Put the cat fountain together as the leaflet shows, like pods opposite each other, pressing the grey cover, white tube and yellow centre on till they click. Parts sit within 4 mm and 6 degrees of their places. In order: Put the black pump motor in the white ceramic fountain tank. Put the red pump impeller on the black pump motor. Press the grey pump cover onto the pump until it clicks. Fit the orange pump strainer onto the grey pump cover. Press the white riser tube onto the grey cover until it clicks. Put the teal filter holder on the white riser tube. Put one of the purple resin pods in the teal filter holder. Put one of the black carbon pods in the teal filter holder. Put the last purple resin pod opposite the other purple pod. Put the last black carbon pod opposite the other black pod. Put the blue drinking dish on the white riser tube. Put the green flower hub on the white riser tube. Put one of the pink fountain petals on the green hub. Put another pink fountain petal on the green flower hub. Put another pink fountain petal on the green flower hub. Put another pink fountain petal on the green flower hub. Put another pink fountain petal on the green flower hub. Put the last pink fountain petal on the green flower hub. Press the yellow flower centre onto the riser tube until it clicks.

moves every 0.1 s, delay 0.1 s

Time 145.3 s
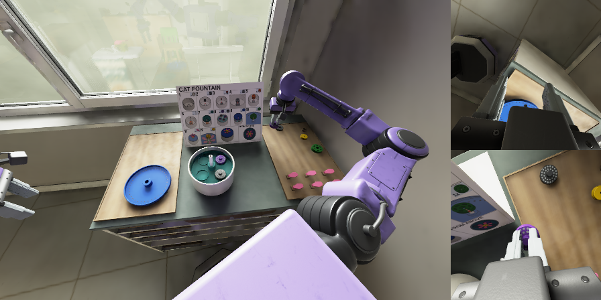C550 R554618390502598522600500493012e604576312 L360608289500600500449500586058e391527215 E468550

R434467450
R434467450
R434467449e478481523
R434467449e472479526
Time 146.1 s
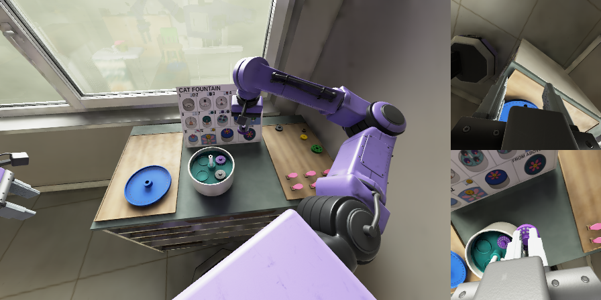C550 R512597358502598521600500493012e592565324 L360609289500600500449500586058e390527215 E468550

R433474448e445461519
R432483447e440464516
R435501450e440474514
R441521455e444486513
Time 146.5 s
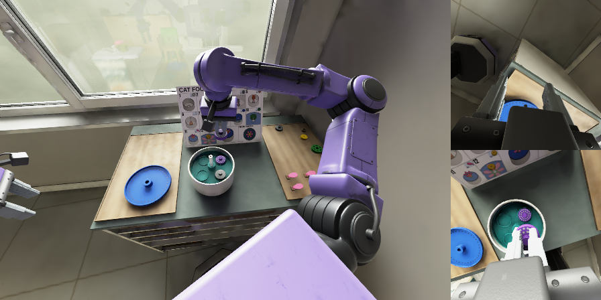C550 R491589342502598521600499493012e575552331 L360609289500600500449500586058e390527215 E468550

R453543464e453503514
R465563473e464519515
R478576483e475531515
R488581490e484539514
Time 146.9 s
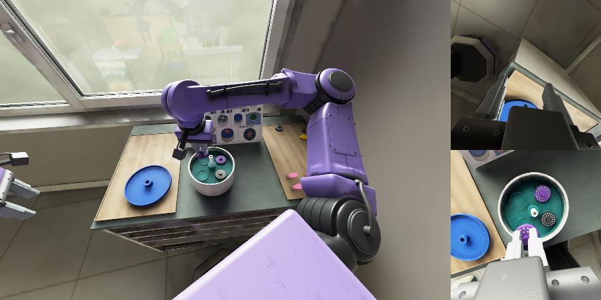C550 R477603331503598521600499493012e559550335 L360609289500600500449500586058e391527216 E468550

R495573495
R498557497
R499537498
R500520498
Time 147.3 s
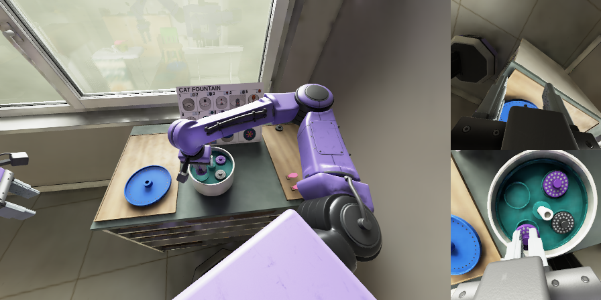C550 R474624330502598521600499493012e554561339 L360609289500600500449500586058e390527215 E468550

hold
hold
R500501500
hold
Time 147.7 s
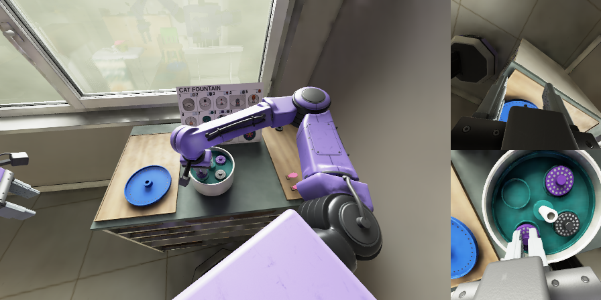C550 R474628329502598521600500493012e554563339 L360609289500600500449500586058e390527215 E468550

R500501500
R500504500
R500508500
R500510500
R500510500
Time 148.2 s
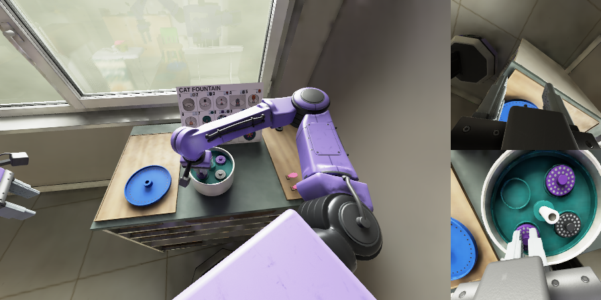C550 R474629330502598521600500493012e554564339 L360609289500600500449500586058e390527215 E468550

R500509500e499508501
R500507500
hold
hold
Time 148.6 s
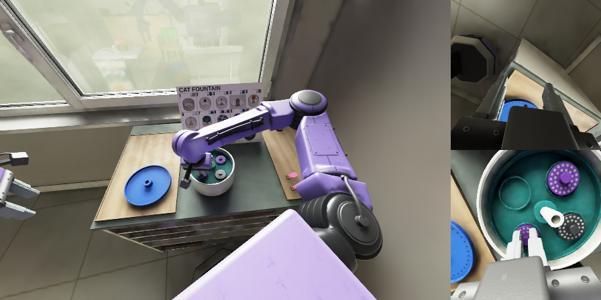C550 R474632330502598521600500493012e554566340 L360609289500600500449500586058e390527215 E468550

hold
R500501500500500500511
hold
hold
hold
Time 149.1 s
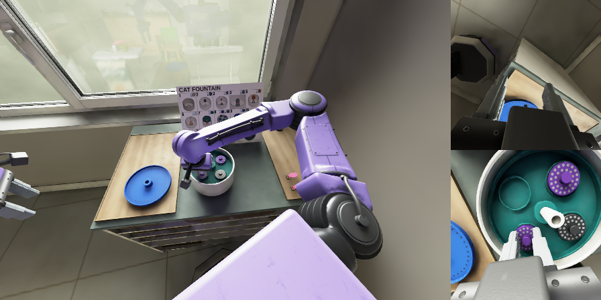C550 R474632330502598521600500493023e554566340 L360609289500600500449500586058e390527215 E468550

R500498500
R500491500
R501480500
R502460501e506481496
